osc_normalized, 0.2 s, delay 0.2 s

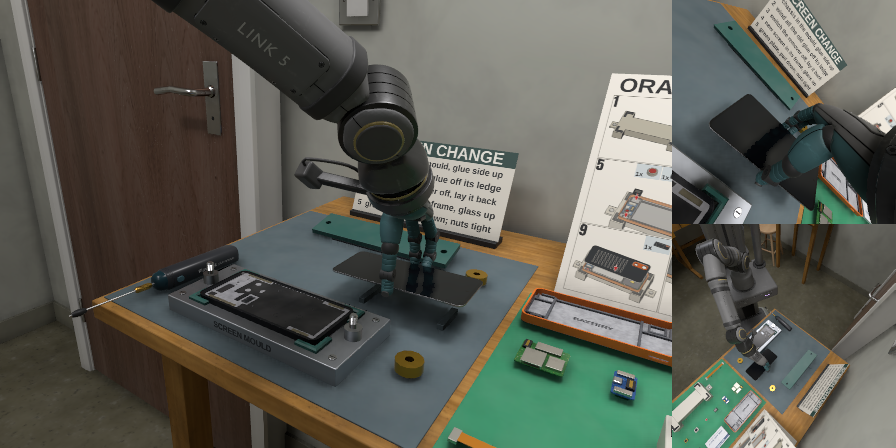R 583 -101 47, 0 -1 -100, 92 38 0, 68, tips 12 -1 105, 17 79 106, 3 80 105. Base. Camera 240 -469 286, 52 78 -34, 83 -55 2

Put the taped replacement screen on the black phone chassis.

[-0.246, 0.087, 0.005, 0.000, 0.000, 0.000, -0.32, 0.000, 0.000, 0.000, 0.000, 0.000, 0.000, 0.000, 0.000, 0.000, 0.000, 0.000, 0.000]
